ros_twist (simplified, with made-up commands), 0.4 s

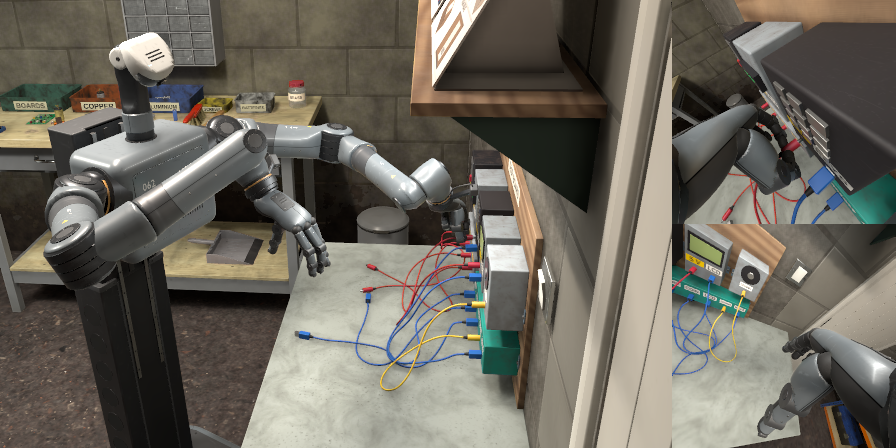R 502 -49 341, 0 0 -100, 100 0 0, 96, tips 17 -13 122, 29 106 123, 6 107 125, -18 107 121. L 642 428 192, 26 -3 -97, 26 -96 10, 1, tips 26 -34 107, 25 -56 109, 6 -45 63, -13 -42 57. Base. Camera 1227 -996 1002, -50 74 -45, 84 54 -3

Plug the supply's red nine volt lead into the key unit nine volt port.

right_twist: {linear: {x: 0.000, y: 0.000, z: 0.000}, angular: {x: 0.00, y: 0.00, z: 0.00}}
right_gripper: {position: 0.096}
right_thumb: {thumb_x: 0.000, thumb_y: 0.000, thumb_z: 0.000}
right_index: {index_x: 0.000, index_y: 0.000, index_z: 0.000}
right_middle: {middle_x: 0.000, middle_y: 0.000, middle_z: 0.000}
right_ring: {ring_x: 0.000, ring_y: 0.000, ring_z: 0.000}
left_twist: {linear: {x: 0.005, y: -0.001, z: 0.001}, angular: {x: 0.00, y: 0.00, z: 0.00}}
left_gripper: {position: 0.000}
left_thumb: {thumb_x: 0.000, thumb_y: 0.000, thumb_z: 0.000}
left_index: {index_x: 0.000, index_y: 0.000, index_z: 0.000}
left_middle: {middle_x: 0.000, middle_y: 0.000, middle_z: 0.000}
left_ring: {ring_x: 0.000, ring_y: 0.000, ring_z: 0.000}
cmd_vel: {linear: {x: 0.000, y: 0.000}, angular: {z: 0.000}}
